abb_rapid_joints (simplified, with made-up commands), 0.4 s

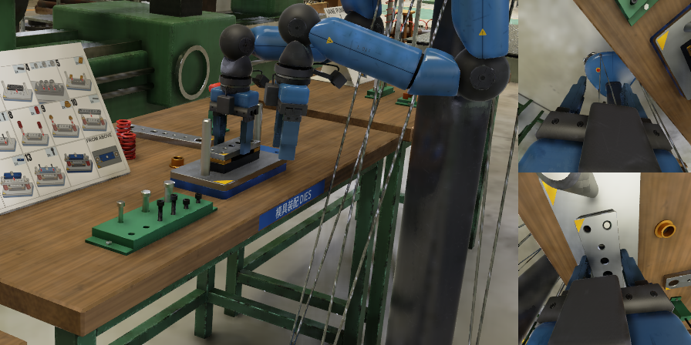R joints -8 -21 113 0 -93 -31, 301 -187 74, -1 0 -100, 63 -78 0, 56. L joints -31 -17 123 0 -103 17, 299 81 147, 4 -3 -100, -25 -97 2, 65. Torso joints 831. Base. Camera 863 1323 529, -37 -88 -30, -93 36 7
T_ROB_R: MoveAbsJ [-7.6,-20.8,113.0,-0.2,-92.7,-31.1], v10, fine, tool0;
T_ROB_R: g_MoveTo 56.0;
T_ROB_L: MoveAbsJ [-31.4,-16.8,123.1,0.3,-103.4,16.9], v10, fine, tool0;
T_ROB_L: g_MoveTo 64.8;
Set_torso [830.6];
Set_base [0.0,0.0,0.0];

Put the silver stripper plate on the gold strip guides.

T_ROB_R: MoveAbsJ [-7.8,-20.9,112.6,-0.2,-92.0,-30.9], v10, fine, tool0;
T_ROB_R: g_MoveTo 71.3;
T_ROB_L: MoveAbsJ [-31.3,-16.8,123.0,0.3,-103.4,16.8], v10, fine, tool0;
Set_base [0.0,-0.1,0.0];
